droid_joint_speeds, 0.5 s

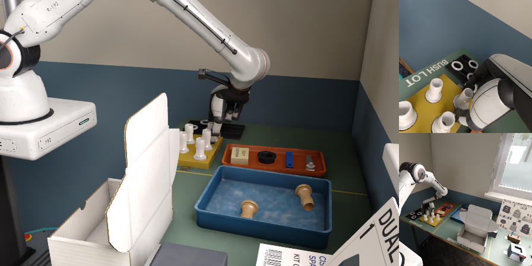R joints -15 47 83 13 87 -139, 539 263 40, -22 -6 -97, -39 92 3, 27, tips 22 33 176, 21 99 178, 9 62 99, -14 58 88, -30 56 79. Torso joints 449. Base. Camera 866 -813 478, -30 88 -36, 95 33 0

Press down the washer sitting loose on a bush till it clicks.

[0.00, -0.04, 0.00, -0.02, 0.04, 0.01, 0.74, -0.002, -0.002, 0.000, 0.000, 0.000, 0.000, 0.000, 0.000, 0.009, 0.000, -0.002, 0.008, 0.000, -0.001, 0.006, 0.001, 0.000, 0.000, 0.000]
